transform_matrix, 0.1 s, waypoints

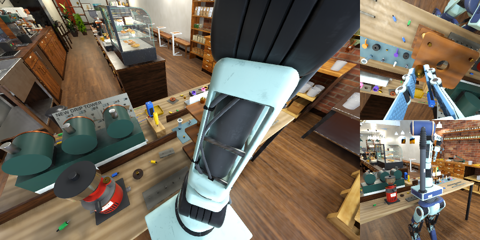R 275 -328 446, 18 12 -98, -58 81 0, 21. Base. Head -32 45. Camera -11 92 723, 60 -37 -71, -52 -85 0
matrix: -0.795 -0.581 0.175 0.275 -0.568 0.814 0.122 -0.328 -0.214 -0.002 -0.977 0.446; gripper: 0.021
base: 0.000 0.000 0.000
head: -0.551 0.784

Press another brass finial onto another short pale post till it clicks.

matrix: -0.803 -0.570 0.176 0.235 -0.558 0.822 0.117 -0.321 -0.212 -0.004 -0.977 0.433; gripper: 0.012
head: -0.542 0.785
